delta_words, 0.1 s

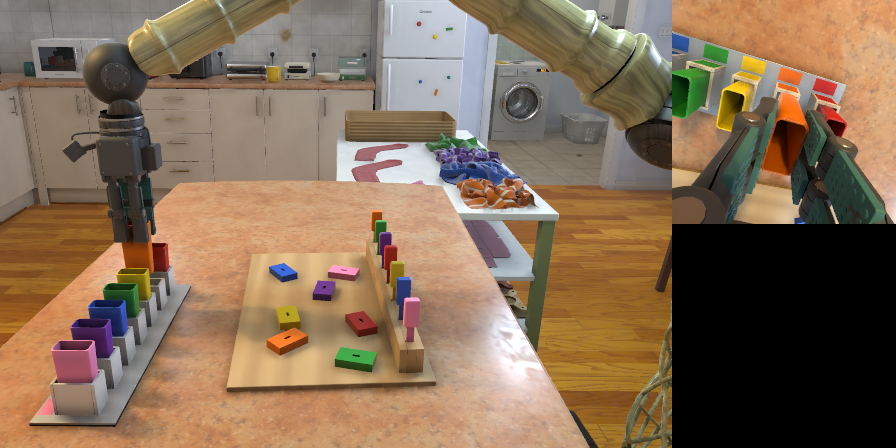R -309 312 849, 0 100 0, 1 0 100, 23. Base. Camera 454, 0 34 94, 100 -1 0

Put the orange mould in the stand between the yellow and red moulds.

R right 3 down 4 close 2 B500500500
